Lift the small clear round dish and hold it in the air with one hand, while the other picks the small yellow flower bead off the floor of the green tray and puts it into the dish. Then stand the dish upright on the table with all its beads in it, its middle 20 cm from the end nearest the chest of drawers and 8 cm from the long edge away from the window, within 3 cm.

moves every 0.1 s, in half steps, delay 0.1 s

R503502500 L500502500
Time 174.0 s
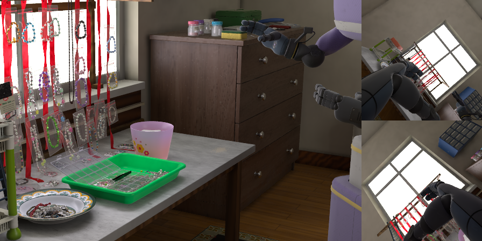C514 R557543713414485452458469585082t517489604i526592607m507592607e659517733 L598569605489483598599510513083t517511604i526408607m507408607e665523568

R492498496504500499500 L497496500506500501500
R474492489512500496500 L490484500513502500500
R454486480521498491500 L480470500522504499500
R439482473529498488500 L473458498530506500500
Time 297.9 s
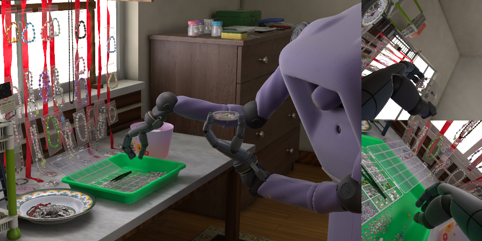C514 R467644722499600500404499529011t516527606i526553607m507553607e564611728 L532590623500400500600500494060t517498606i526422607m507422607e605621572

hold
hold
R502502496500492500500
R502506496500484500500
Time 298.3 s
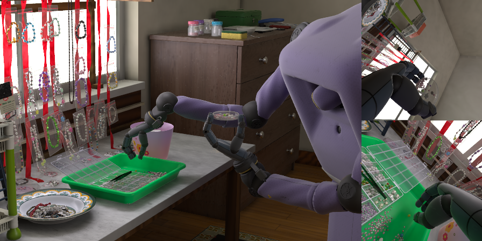C514 R467644722499600500404499528011t516527606i526553607m507553607e564611728 L532590623500400500600500494060t517498606i526422607m507422607e605621572

R500512497500476500500
R499514496500472500500
R498516494500470500500
R500516493500470500500
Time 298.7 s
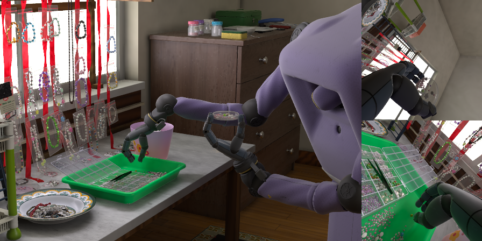C514 R467646721500600500401500510011t516527606i526553607m507553607e565610730 L532590623500400500600500494060t517498606i526422607m507422607e605621572

R499520496500478500500
R500522497500488500500
R502520499500494500500
R502516499
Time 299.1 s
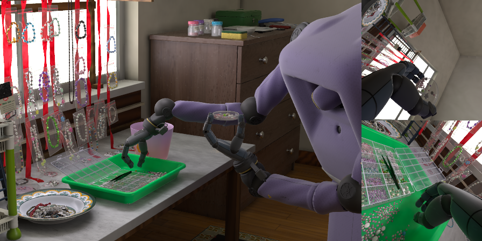C514 R467651720500600500400500496011t516527606i526553607m507553607e564609732 L532590623500400500600500494060t517498606i526422607m507422607e605621572

R502510499
hold
hold
hold
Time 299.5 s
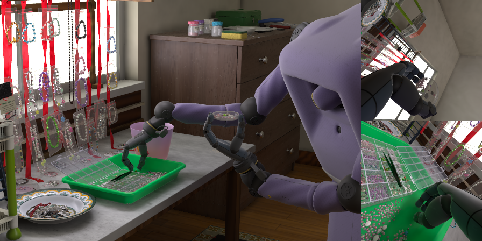C514 R467653720501600500400501495011t516527606i526553607m507553607e564609731 L532590623500400500600500494060t517498606i526422607m507422607e605621572

hold
hold
hold
hold
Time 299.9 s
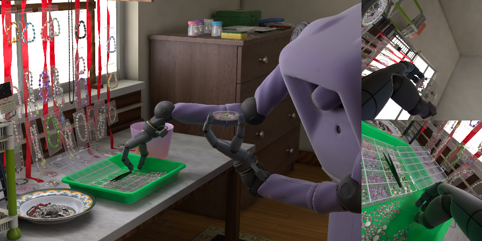C514 R467653720500600500400500495011t516527606i526553607m507553607e564609731 L532590623500400500600500494060t517498606i526422607m507422607e605621572

hold
hold
hold
hold
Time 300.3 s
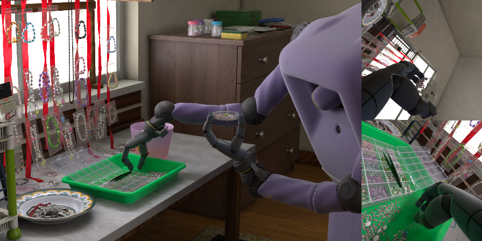C514 R467653720500600500400500495011t516527606i526553607m507553607e564609731 L532590623500400500600500494060t517498606i526422607m507422607e605621572

hold
hold
hold
hold
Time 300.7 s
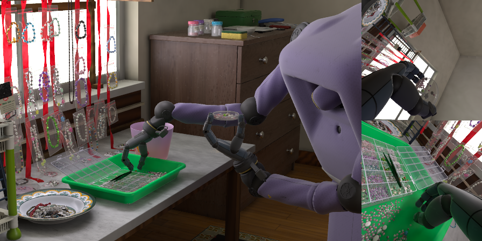C514 R467653720500600500400500495011t516527606i526553607m507553607e564609731 L532590623500400500600500494060t517498606i526422607m507422607e605621572

R501502502
R501504502501500502500
R502506499
R502508499
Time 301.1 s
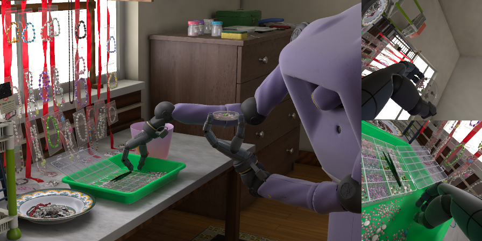C514 R466653721500600500400500495011t516527606i526553607m507553607e564609731 L532590623500400500600500494060t517498606i526422607m507422607e605621572

hold
hold
hold
Rt500505500i500495500m500495500
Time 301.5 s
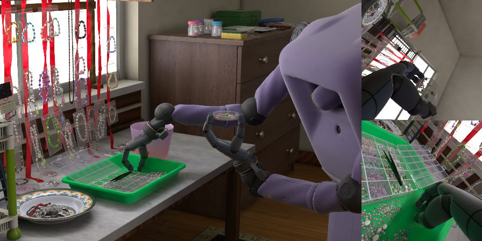C514 R466654720500600500400500495011t516527606i526553607m507553607e564609731 L532590623500400500600500494060t517498606i526422607m507422607e605621572

hold
Rt500505500i500495500m500495500
Rt500505500i500495500m500495500
Rt500505500i500495500m500495500
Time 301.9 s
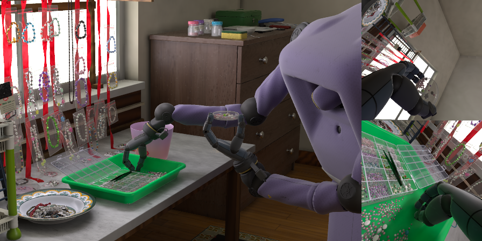C514 R466654720500600500400500495001t516531606i526548607m507548607e564609731 L532590623500400500600500494060t517498606i526422607m507422607e605621572

Rt500501500i500499500m500499500
Rt501507498i500495498m500497499
Rt502516493i500489494m500494497
Rt503524489i500484491m500491496
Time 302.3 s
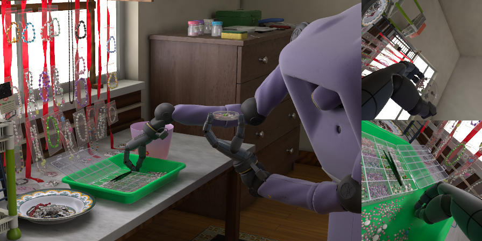C514 R466654720500600500400500495000t517535605i526545606m507545606e564609731 L532590623500400500600500494060t517498606i526422607m507422607e605621572

Rt503522489i500485491m500492496
hold
hold
hold
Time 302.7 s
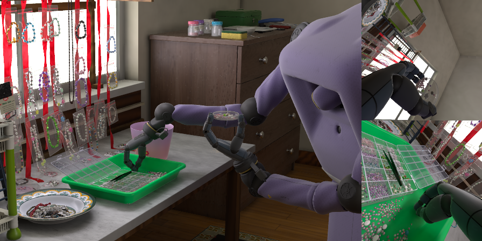C514 R466654720500600500400500495000t517538604i526543606m507543606e564609731 L532590623500400500600500494060t517498606i526422607m507422607e605621572

hold
hold
hold
hold
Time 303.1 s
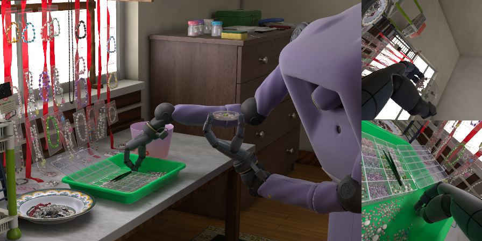C514 R466654720500600500400500495000t517538604i526543606m507543606e564609731 L532590623500400500600500494060t517498606i526422607m507422607e605621572

hold
hold
hold
hold
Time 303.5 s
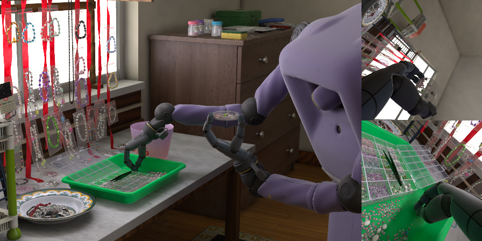C514 R466654720500600500400500495000t517538604i526543606m507543606e564609731 L532590623500400500600500494060t517498606i526422607m507422607e605621572

hold
Rt502513494i500490494m500495497
Rt501507497i500494497m500497499
hold
